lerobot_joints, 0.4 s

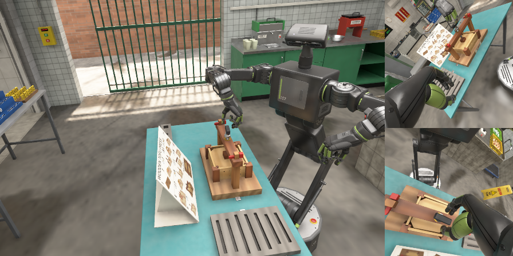R joints 97 27 -82 86 112 -97 -73, 458 -93 295, 25 -24 -94, -68 65 -34, 36, tips 15 22 125, 23 72 125, 6 72 126, -10 40 66, -21 39 60. L joints 81 85 -63 101 118 -80 -43, 403 381 309, 1 0 -100, -50 87 0, 19, tips 15 -30 125, 24 -64 126, 6 -64 125, -10 -41 66, -22 -39 59. Torso joints 456. Base. Camera 1233 695 903, -50 -71 -49, -80 60 -6
{"right_j1.pos": 97.2, "right_j2.pos": 26.9, "right_j3.pos": -81.9, "right_j4.pos": 86.2, "right_j5.pos": 112.4, "right_j6.pos": -97.1, "right_j7.pos": -73.4, "right_grip.pos": 37, "right_thumb_x.pos": 15.2, "right_thumb_y.pos": 21.6, "right_thumb_z.pos": 124.6, "right_index_x.pos": 23.3, "right_index_y.pos": 72.2, "right_index_z.pos": 125.4, "right_middle_x.pos": 5.9, "right_middle_y.pos": 72.3, "right_middle_z.pos": 125.6, "right_ring_x.pos": -9.7, "right_ring_y.pos": 40.1, "right_ring_z.pos": 65.7, "right_little_x.pos": -21.3, "right_little_y.pos": 39.0, "right_little_z.pos": 59.7, "left_j1.pos": 80.5, "left_j2.pos": 85.1, "left_j3.pos": -62.7, "left_j4.pos": 100.6, "left_j5.pos": 117.8, "left_j6.pos": -80.0, "left_j7.pos": -42.8, "left_grip.pos": 20, "left_thumb_x.pos": 14.7, "left_thumb_y.pos": -29.6, "left_thumb_z.pos": 124.6, "left_index_x.pos": 24.1, "left_index_y.pos": -63.6, "left_index_z.pos": 125.8, "left_middle_x.pos": 6.1, "left_middle_y.pos": -63.9, "left_middle_z.pos": 125.4, "left_ring_x.pos": -9.7, "left_ring_y.pos": -40.6, "left_ring_z.pos": 66.3, "left_little_x.pos": -21.5, "left_little_y.pos": -39.1, "left_little_z.pos": 59.4, "t1.pos": 456.1, "forward.pos": 0.0, "left.pos": 0.0, "turn_left.pos": 0.0}

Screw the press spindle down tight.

{"right_j1.pos": 96.6, "right_j2.pos": 25.8, "right_j3.pos": -81.0, "right_j4.pos": 85.3, "right_j5.pos": 112.4, "right_j6.pos": -100.8, "right_j7.pos": -83.4, "right_grip.pos": 37, "right_thumb_x.pos": 14.4, "right_thumb_y.pos": 21.2, "right_thumb_z.pos": 124.6, "right_index_x.pos": 23.5, "right_index_y.pos": 72.8, "right_index_z.pos": 125.5, "right_middle_x.pos": 5.7, "right_middle_y.pos": 72.4, "right_middle_z.pos": 125.5, "right_ring_x.pos": -9.8, "right_ring_y.pos": 40.1, "right_ring_z.pos": 65.4, "right_little_x.pos": -21.1, "right_little_y.pos": 39.0, "right_little_z.pos": 59.7, "left_j1.pos": 80.6, "left_j2.pos": 85.0, "left_j3.pos": -62.6, "left_j4.pos": 100.6, "left_j5.pos": 117.7, "left_j6.pos": -80.0, "left_j7.pos": -42.8, "left_grip.pos": 20, "left_thumb_x.pos": 14.9, "left_thumb_y.pos": -29.1, "left_thumb_z.pos": 124.6, "left_index_x.pos": 24.1, "left_index_y.pos": -63.5, "left_index_z.pos": 125.8, "left_middle_x.pos": 6.3, "left_middle_y.pos": -64.5, "left_middle_z.pos": 125.4, "left_ring_x.pos": -9.8, "left_ring_y.pos": -40.6, "left_ring_z.pos": 66.4, "left_little_x.pos": -21.1, "left_little_y.pos": -39.0, "left_little_z.pos": 58.9, "t1.pos": 456.1, "forward.pos": 0.0, "left.pos": 0.0, "turn_left.pos": 0.0}
